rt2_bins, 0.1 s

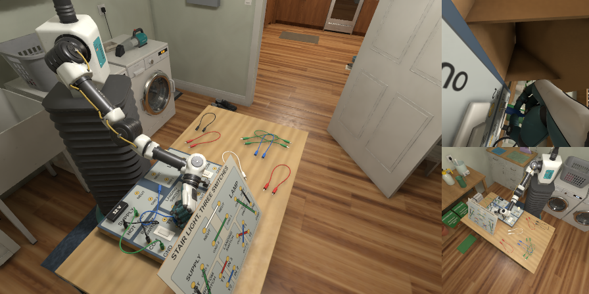R 383 -648 68, -74 -46 -49, 49 -87 8, 1, tips 18 34 107, 19 56 107, 7 45 62, -10 43 56, -22 42 51. Base. Camera 485 -1098 830, 9 73 -67, 100 -9 3

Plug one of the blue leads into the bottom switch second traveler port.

0 128 129 128 131 124 128 255 128 130 128 128 126 127 128 128 128 128 128 128 128 128 128 128 128 128
